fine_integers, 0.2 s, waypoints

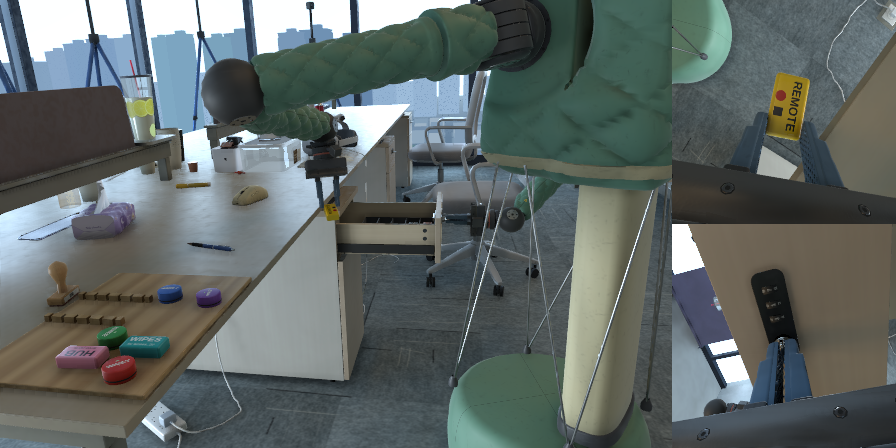R 450 -251 605, 87 49 0, 0 0 -100, 4. L 515 294 782, -22 17 -96, 63 78 0, 33. Base. Camera -412 1295 1140, 64 -71 -29, -75 -66 -5
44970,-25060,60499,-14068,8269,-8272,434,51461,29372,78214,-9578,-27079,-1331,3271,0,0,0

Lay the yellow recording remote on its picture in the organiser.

44978,-25093,60470,-14063,8275,-8264,12,54091,22780,76944,-10457,-27208,-1224,2293,-3,0,1
